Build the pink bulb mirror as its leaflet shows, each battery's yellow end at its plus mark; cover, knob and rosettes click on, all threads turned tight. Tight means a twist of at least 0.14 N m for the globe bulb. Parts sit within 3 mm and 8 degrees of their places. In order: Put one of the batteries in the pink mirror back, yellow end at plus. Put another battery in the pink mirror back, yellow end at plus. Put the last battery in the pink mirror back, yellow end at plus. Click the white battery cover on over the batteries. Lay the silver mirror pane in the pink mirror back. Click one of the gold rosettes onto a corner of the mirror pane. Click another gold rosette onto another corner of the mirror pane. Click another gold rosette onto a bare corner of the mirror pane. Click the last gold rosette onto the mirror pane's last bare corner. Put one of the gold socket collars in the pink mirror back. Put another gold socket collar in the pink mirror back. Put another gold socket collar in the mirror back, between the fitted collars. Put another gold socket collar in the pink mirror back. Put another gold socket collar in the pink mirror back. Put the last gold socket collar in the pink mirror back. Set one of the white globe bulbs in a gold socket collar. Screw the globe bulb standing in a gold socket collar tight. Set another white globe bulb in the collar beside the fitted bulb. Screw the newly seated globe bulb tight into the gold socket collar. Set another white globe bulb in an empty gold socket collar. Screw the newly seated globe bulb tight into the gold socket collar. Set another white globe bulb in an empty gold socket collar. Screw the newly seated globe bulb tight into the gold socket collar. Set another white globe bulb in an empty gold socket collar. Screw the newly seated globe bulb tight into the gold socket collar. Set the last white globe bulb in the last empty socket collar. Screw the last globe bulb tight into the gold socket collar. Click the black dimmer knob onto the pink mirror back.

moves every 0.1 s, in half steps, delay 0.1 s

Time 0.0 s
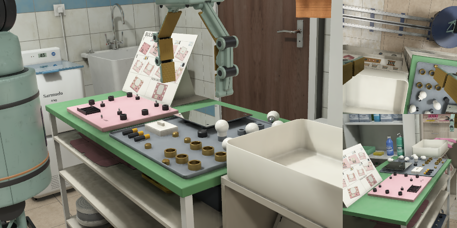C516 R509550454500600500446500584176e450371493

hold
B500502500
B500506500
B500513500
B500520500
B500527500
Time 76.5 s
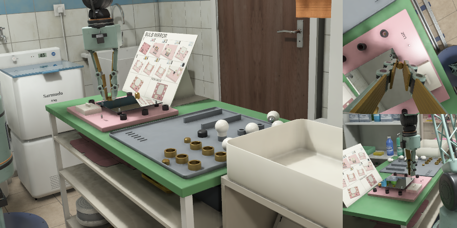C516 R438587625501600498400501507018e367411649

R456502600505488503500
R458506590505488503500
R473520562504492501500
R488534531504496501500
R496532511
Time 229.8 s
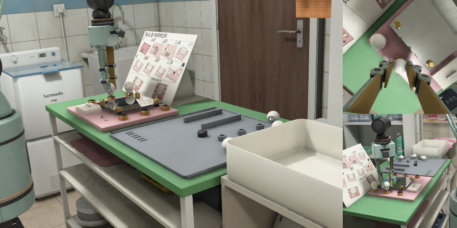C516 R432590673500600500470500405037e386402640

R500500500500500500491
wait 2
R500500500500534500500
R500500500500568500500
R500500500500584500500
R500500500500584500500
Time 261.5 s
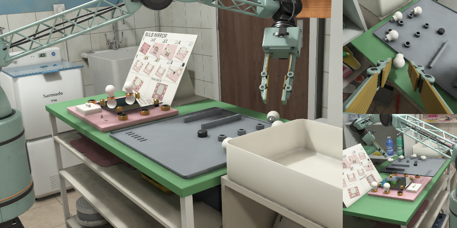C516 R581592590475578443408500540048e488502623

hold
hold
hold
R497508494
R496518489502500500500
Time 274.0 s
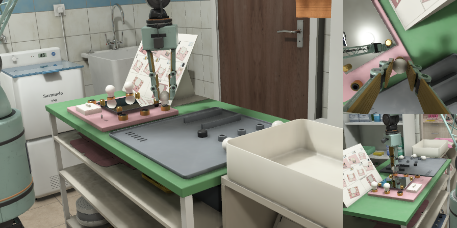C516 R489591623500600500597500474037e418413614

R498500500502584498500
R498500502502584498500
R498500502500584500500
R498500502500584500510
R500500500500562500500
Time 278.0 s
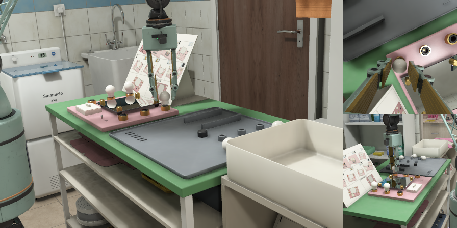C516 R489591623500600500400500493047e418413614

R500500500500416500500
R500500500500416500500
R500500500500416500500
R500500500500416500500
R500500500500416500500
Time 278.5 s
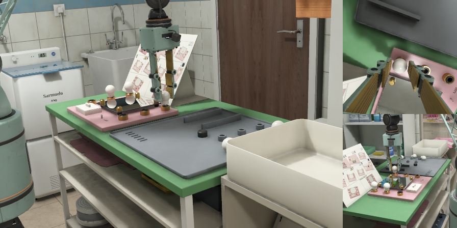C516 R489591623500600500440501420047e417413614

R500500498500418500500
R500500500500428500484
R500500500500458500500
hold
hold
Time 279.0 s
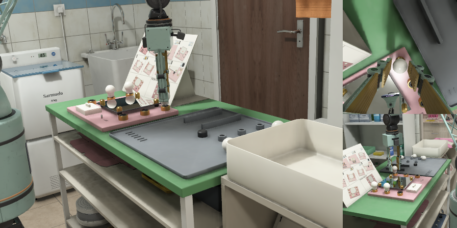C516 R489591623500600501493501400040e418413614

hold
hold
hold
R500500500500500500490
hold
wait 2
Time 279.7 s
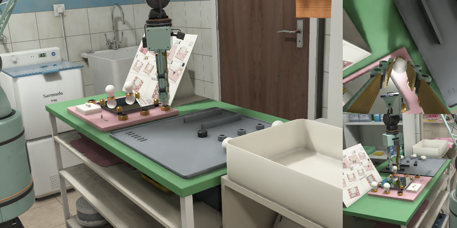C516 R489591623500600501492501400037e418413614

hold
R500500500500534500500
R500500500500568500500
R500500500500584500500
R500500500500584500500
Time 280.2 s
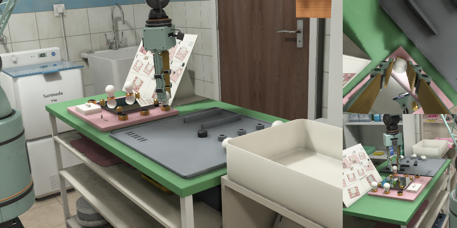C516 R489591623500600501461501408037e418413614

R500500500500584500500
R500500500500584500500
R500500500500584500500
R500500498500584500500
R500500498500584500500
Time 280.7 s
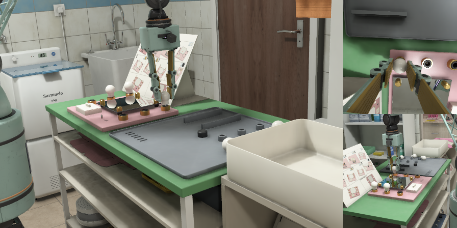C516 R489591623501600500408501461037e417413614

R500500498500584500500
R498500498500584500500
R498500498500584502500
R498500498500584500500
R498500498502584500500
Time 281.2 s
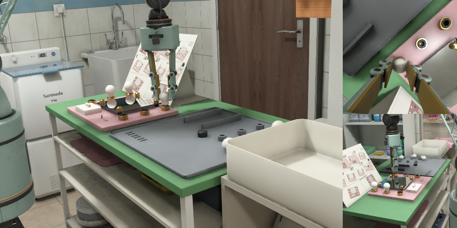C516 R489591623500600500407500537037e418413614

R498500498502584502500
R498500498500584500500
R498500498500584502500
R498500498502584502500
R496500499500586502500
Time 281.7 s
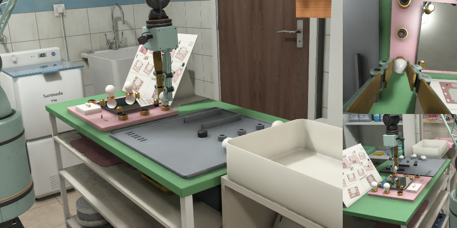C516 R489591623501600500468500595037e418413614

R496500499502584502500
R496500501502584502500
R496500501502584502500
R496500501502584502500
R496500501502584502500
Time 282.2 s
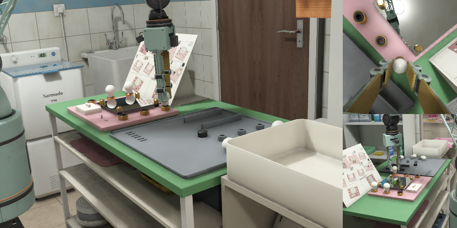C516 R489591623501600499544500590037e418413614

R496500501502584502500
R496500501502584500500
R496500501502584500500
R496500503502584500500
R496500503502584500500
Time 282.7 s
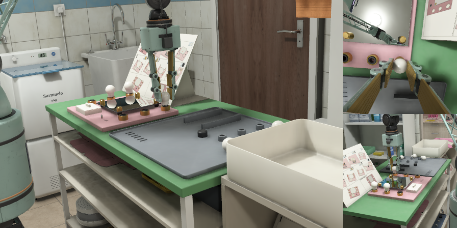C516 R489591623500600499591500541037e418413614

R498500502502584500500
R498500502502584500500
R498500502502584498500
R498500502502584498500
R498500502502584498500
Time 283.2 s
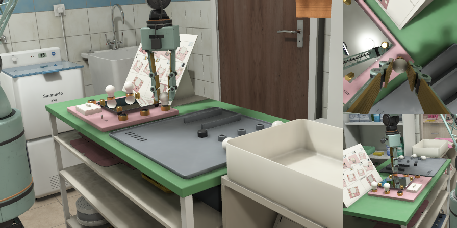C516 R489591623499600499594500465037e418413614

R498500502502584498500
R498500502502584498500
R500500502500584498500
R500500502500574500510
R500500502500542500500
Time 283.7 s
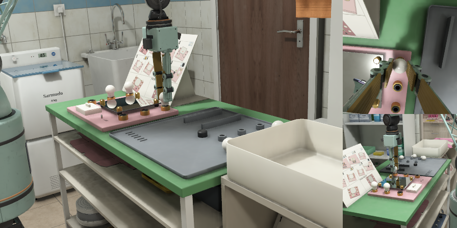C516 R489592623500600500542500409037e418413614

hold
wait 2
R500500500500500500500
hold
hold
R500500500500466500500
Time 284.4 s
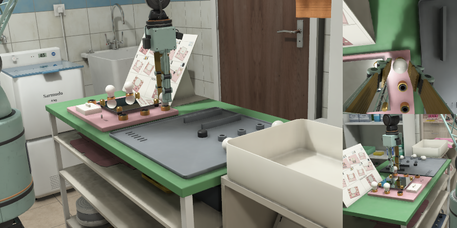C516 R489592623500600500531500405047e418413614

R500500500500430500500
R500500500500416498500
R500500500500416498500
R500500500500416500500
R500500500500416500500
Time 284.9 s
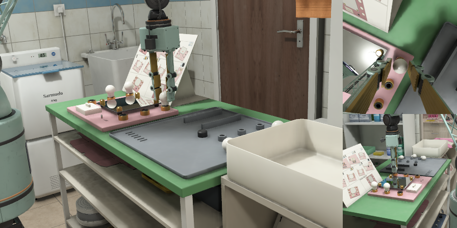C516 R489591623501600500582500442047e418413614

R500500500500416500500
R500500500500416500500
R502502500500416500500
R500500500500416500500
R500500500500416500500
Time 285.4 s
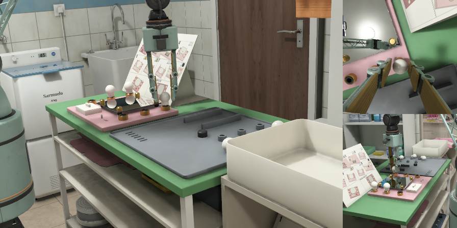C516 R489592623500600501599500516047e418413614

R500500500498416500500
R500500500498416500500
R498500500500416500500
R500500500500418500500
R500500500500418500500
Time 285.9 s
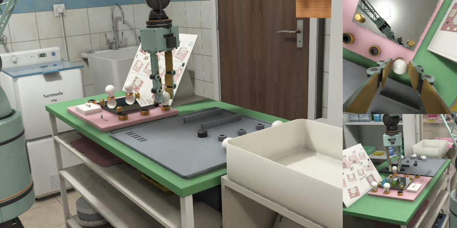C516 R489592623500600500559500581047e418413614

R500500500500416500500
R500500498500416500500
R500500500500416500500
R500500500500416500500
R500500500500416500500
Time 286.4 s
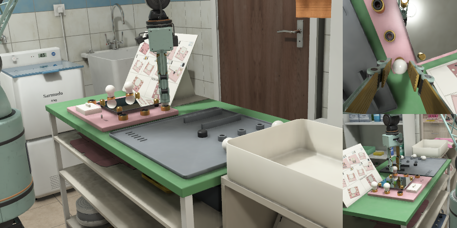C516 R489592623500600500477500597047e418413614

R500500500500416498500
R500500500500416498500
R500500500500416500500
R500500500500416500500
R500500500500416500500
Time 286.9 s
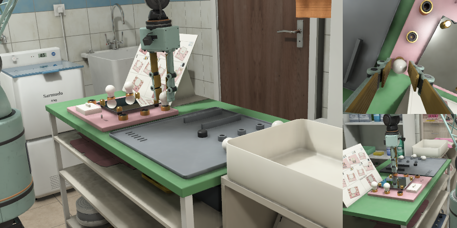C516 R489592623500600500420500560047e418413614

R500500500500416500500
R500500500500416500500
R500500500500418500500
R500500500500418498500
R500500500498416498500
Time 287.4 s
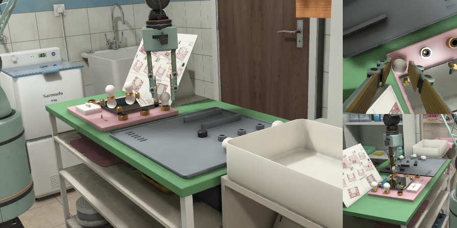C516 R489592623500600501402500479047e418413614

R500500500498416500500
R500500500500416500500
R500500500500416500500
R498498500500416500500
R500500502500416500500
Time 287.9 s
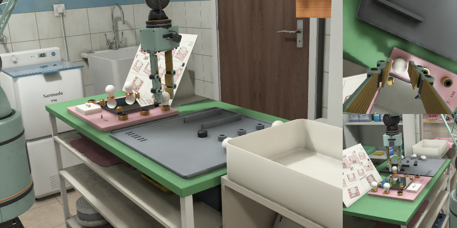C516 R489591623500600500446500416047e418413614

R502502500500418500500
R500500500500428500484
R500500500500456500500
hold
hold
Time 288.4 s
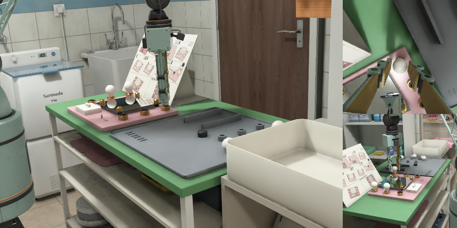C516 R489592623500600500493500400039e418413614

hold
hold
hold
R500500500500500500491
hold
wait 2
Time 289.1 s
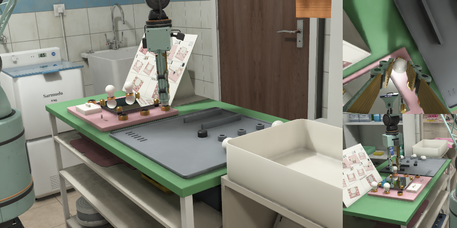C516 R489592623500600500493500400037e418413614

hold
R500500500500536500500
R500500500500570500500
R500500500500584500500
R500500500500584500500
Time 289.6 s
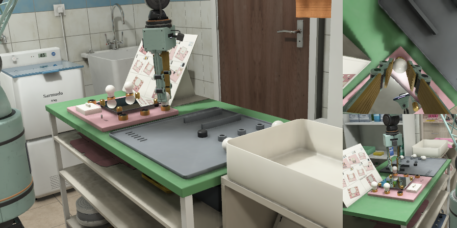C516 R489592623500600500454500411036e418413614

R500500500500584500500
R500500500500584500500
R500500500502584500500
R500500498502584500500
R500500498500584500500
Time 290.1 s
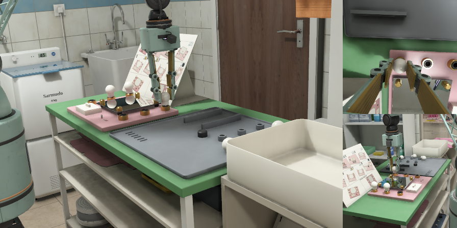C516 R489592623500600500407500462036e418413614

R500500498500584500500
R498500498500582500500
R498500498500584500500
R498502498500584500500
R498502498500584500500
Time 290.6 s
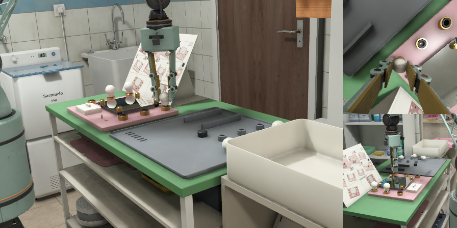C516 R489592623500600500407500538036e418413614

R498502498500584500500
R498502498500584500500
R498502498500584500500
R496502499502584500500
R496502499500584500500
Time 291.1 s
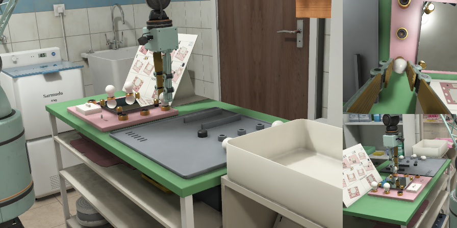C516 R489592623500600500461500592036e418413614

R496502499500584500500
R496502501500584502500
R496502501502584502500
R496502501502584502500
R496502501502584502500
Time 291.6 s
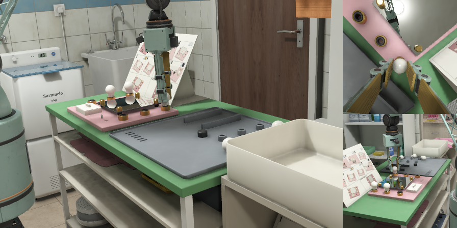C516 R489592623501600500544500590036e418413614

R496502501502584502500
R496502501502582502500
R496502501502582500500
R496502503502584500500
R496502503502584500500
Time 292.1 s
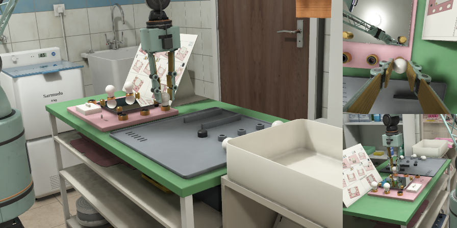C516 R489592623500600500591500541036e418413614

R498502502502584500500
R498502502502584500500
R498502502502584500500
R498502502502584500500
R498502502502584500500
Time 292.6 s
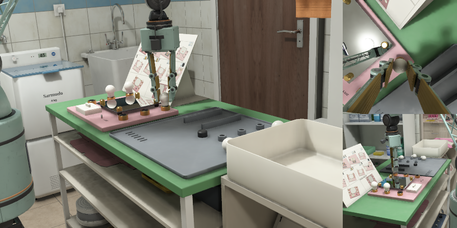C516 R489592623500600500591500458036e419413614

R498502502502584500500
R498502502502584500500
R500502502502584500500
R500502502502572500510
R500500502500542500500
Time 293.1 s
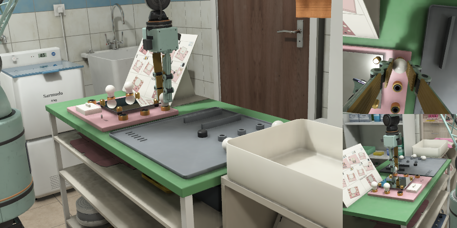C516 R489592623500600500537500407038e419413614

R500500502500514500500
R500500500
hold
hold
R500500500500466500500
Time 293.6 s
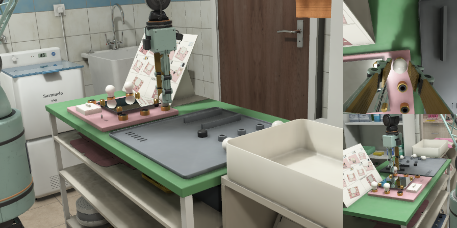C516 R489592623500600500532500405047e419413614

R500500500500430500500
R500500500500416500500
R500500500500416500500
R500500500500416500500
R500500500500416500500
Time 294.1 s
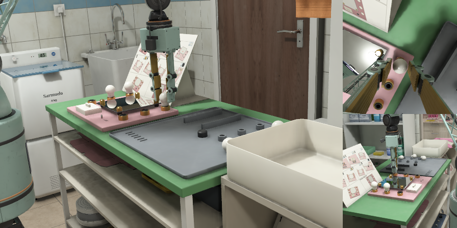C516 R489592623500600500586500449047e419413614

R500500500500418500500
R500500500500416500500
R500500500500416500500
R500500500500418500500
R500500500500438500500
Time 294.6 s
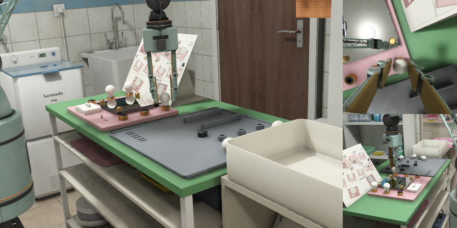C516 R489592623500600500597500523047e419413614

R500500500500472500500
hold
R500500500500500500484
hold
hold
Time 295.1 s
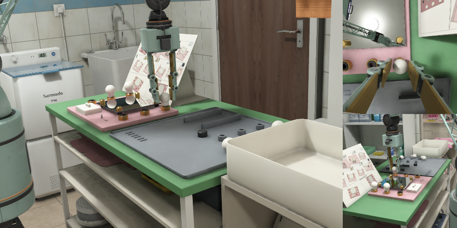C516 R489592623500600500593500536039e419413614

R498500500500502500500
hold
hold
R498500500500534500491
R498500500500568500500
